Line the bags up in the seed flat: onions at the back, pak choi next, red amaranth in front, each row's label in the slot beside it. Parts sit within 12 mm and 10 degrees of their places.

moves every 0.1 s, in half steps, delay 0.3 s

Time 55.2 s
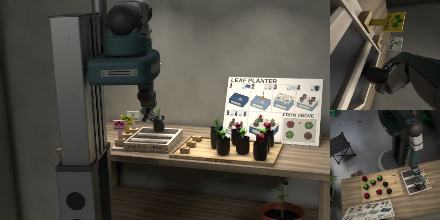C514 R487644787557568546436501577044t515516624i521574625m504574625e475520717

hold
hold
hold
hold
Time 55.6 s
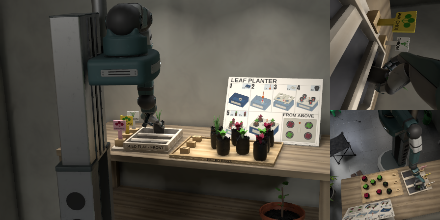C514 R486647787557568546436500577043t515516624i521574625m504574625e475524717

hold
R501500498t500503500i500498500m500499500
Rt500501500i500499500m500499500
Rt500498500i500502500m500502500
R500498500t500496500i500504500m500504500
R500496500t500491500i500510500m500512500
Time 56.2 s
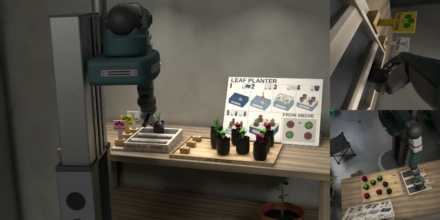C514 R486647787557568546436500577044t515516624i521575625m504574625e475524717

R500492500t500487500i500514500m500515500
R499476497t500491500i500511500m500511500
R496458494t500496500
R494438492499500502500
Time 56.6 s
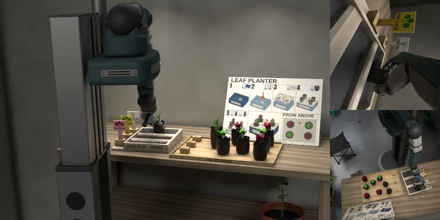C514 R487647787557568546436500577063t515507624i522584625m504585625e475523717

R500422489499502504500
R512410483498506506500
R528408476496512511500
R545420474495520515500
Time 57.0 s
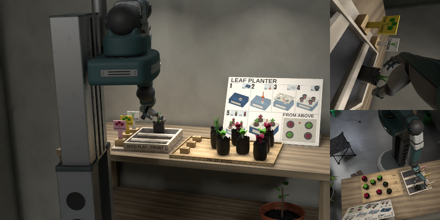C514 R486634785556569546437500577072t515503624i522590625m504590625e475510717

R561440471493526519500
R568464471493528521500m501500500
R571482474493530521500
R572496477493530521500
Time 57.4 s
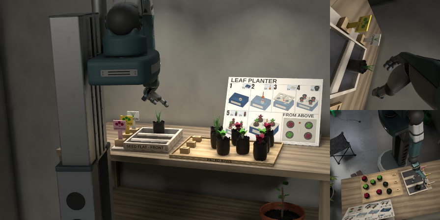C514 R494618779554576536448496585072t515503624i522590625m504590625e479492711

R572504477493530519500
R572510477496530518500
R572514477496530518500
R572518477496530518500
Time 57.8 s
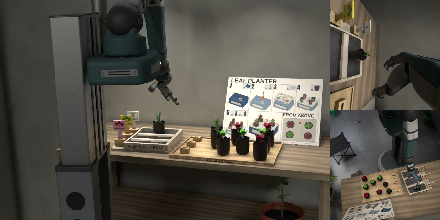C514 R510617773547586519471494596072t515503624i522590625m504590625e488488708

R572518477496530518500
R570520476496530518500
R571520479498532518500
R572520477498532518500
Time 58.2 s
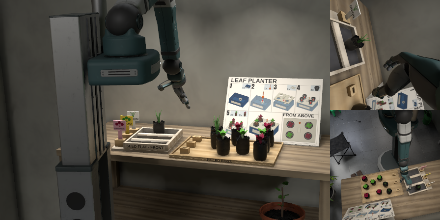C514 R523620768539592508492495600072t515503624i522590625m504590625e497490706

R570520476498530516500
R567518477499528515500
R562518480499528515500
R550514484500522513500
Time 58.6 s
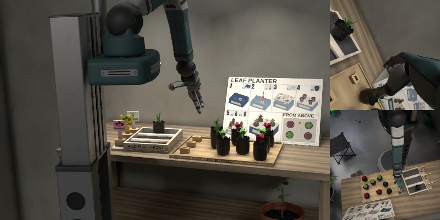C514 R537625763527596499515497599072t515503624i522590625m504590625e505493703

R536510487499516508500
R525506490501510504500
R515504493499506502500
R508500496
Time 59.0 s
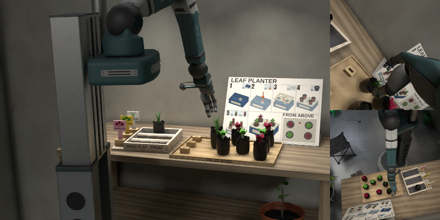C514 R547628759518598494532500595072t515503624i522590625m504590625e511497701

hold
hold
hold
R503520499500502500500t500506500i500494500m500495500
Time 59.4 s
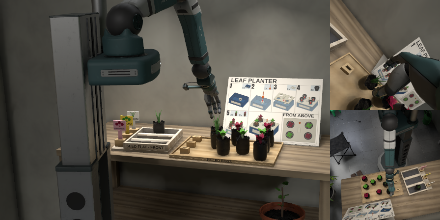C514 R549629758516598494535500594072t515503624i522590625m504590625e513497700

R507542498
R507560498t500506500i500494500m500495500
R507564498t500505500i500494500m500495500
R505560498t500505500i500495500m500495500
R505550498502502501500t500505500i500495500m500495500
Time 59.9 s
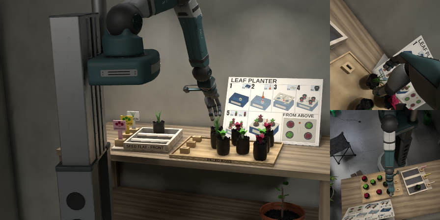C514 R550634758516598494535500594063t515508624i522585625m504586625e514504702

R503534497t500504500i500495500m500495500
R503518499t500504500i500495500m500495500
Rt500499500i500501500m500495500
Rm500495500
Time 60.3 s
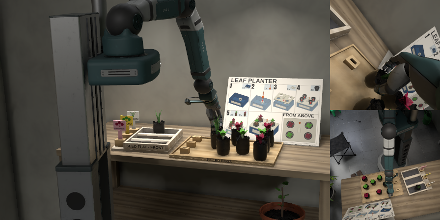C514 R551647758516599493536500593052t515513624i522579625m505580625e516514703

R501502498t500503500i499498500m500499500
Rt500509500i499494500
hold
Rm500498499
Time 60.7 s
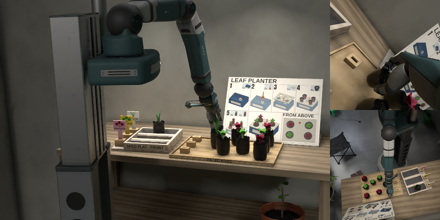C514 R552648758516599494536500593050t515512624i521579625m505576626e516515703

R500498500t500507499m500497499
R497488501
R492474504500498500500
R478458509500494500500
R458446517500492500500
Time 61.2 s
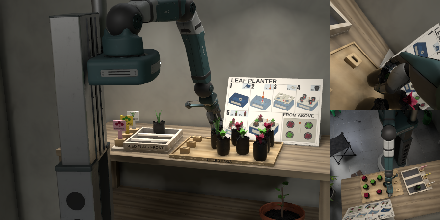C514 R551648758516599494536500593047t515515624i521577626m504576625e516514703

R438438525500488500500
R425434531500484500500
R418436534500482500500t500506499i500494499m500497499
R415438536500482500500
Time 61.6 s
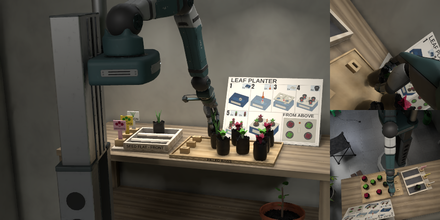C514 R545638760516599495532500595045t515516624i521577626m504576625e510504704

R413440535499482502500
R411440536499482502500
R411440536499482502500
R411442536500482500500
